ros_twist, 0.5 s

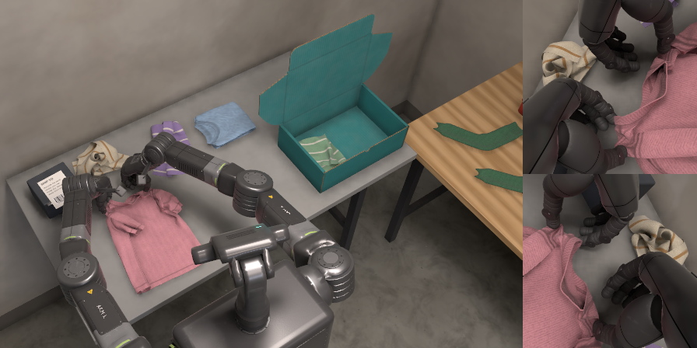R 687 -61 28, -7 -5 -100, 80 59 -9, 28, tips 15 25 124, 21 68 125, 4 68 125, -13 68 122, -28 71 109. L 686 52 28, -7 5 -100, -79 61 9, 27, tips 15 -26 125, 21 -68 126, 4 -68 125, -13 -69 122, -27 -70 109. Base. Camera -388 303 1560, 48 -36 -80, -57 -82 3

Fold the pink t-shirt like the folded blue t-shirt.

right_twist: {linear: {x: -0.001, y: 0.000, z: 0.004}, angular: {x: 0.01, y: -0.01, z: 0.00}}
right_gripper: {position: 0.029}
right_thumb: {thumb_x: 0.000, thumb_y: -0.003, thumb_z: 0.000}
right_index: {index_x: 0.000, index_y: 0.003, index_z: 0.000}
right_middle: {middle_x: 0.000, middle_y: 0.003, middle_z: 0.000}
right_ring: {ring_x: -0.001, ring_y: 0.004, ring_z: -0.001}
right_little: {little_x: 0.000, little_y: 0.004, little_z: 0.000}
left_twist: {linear: {x: -0.002, y: -0.001, z: 0.004}, angular: {x: 0.00, y: -0.01, z: 0.00}}
left_gripper: {position: 0.028}
left_thumb: {thumb_x: 0.000, thumb_y: 0.002, thumb_z: 0.000}
left_index: {index_x: 0.000, index_y: -0.002, index_z: 0.000}
left_middle: {middle_x: 0.000, middle_y: 0.000, middle_z: 0.000}
left_ring: {ring_x: 0.000, ring_y: 0.000, ring_z: 0.000}
left_little: {little_x: 0.000, little_y: -0.003, little_z: 0.000}
cmd_vel: {linear: {x: 0.001, y: 0.000}, angular: {z: 0.000}}
